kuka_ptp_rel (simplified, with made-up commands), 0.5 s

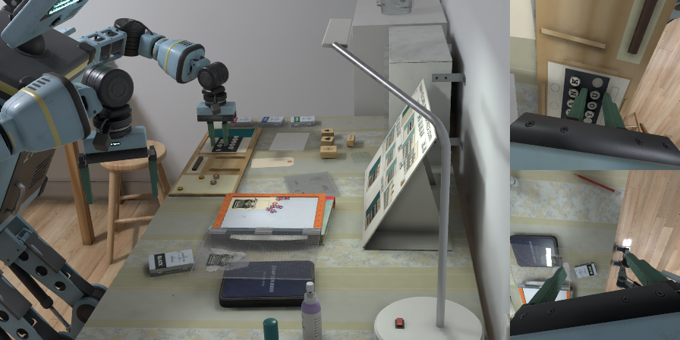R joints 141 66 -94 114 -76 102 -61, 438 -337 253, -2 -2 -100, -94 -35 2, 110. L joints 129 83 -119 106 86 -71 -66, 417 492 30, -1 0 -100, -100 -1 1, 29. Torso joints 371. Base. Camera 936 -1486 808, -19 90 -40, 98 17 -7

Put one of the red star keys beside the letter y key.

R: PTP_REL {A1 0.17, A2 -0.03, A3 0.10, A4 -0.07, A5 0.11, A6 0.15, A7 -0.01}
R: GRIP(110.0)
L: PTP_REL {A1 4.68, A2 -6.84, A3 -2.49, A4 6.75, A5 0.71, A6 -1.35, A7 12.79}
SET_torso({t1 -1.2})
